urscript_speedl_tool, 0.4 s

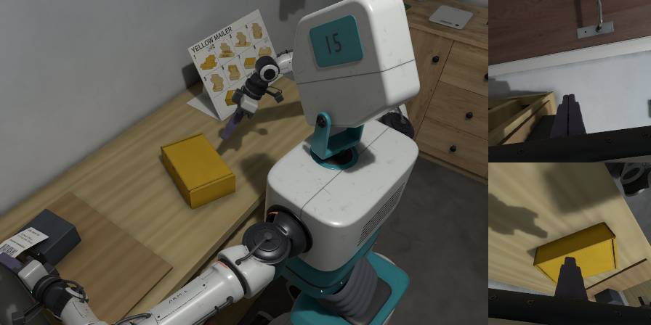R -56 884 1018, -49 86 -16, 1 -18 -98, 0. L -596 905 567, -84 13 53, -11 -99 8, 0. Base. Camera 1025, 0 70 71, 100 0 0

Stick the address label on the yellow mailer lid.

speedl(in_tool([0.000, 0.000, 0.000, 0.00, 0.00, 0.00]), a=5) # right
rq_move(255) # right
speedl(in_tool([-0.148, 0.063, -0.073, -0.11, -0.13, 0.33]), a=5) # left
rq_move(255) # left
set_base([0.000, 0.000, 0.000])
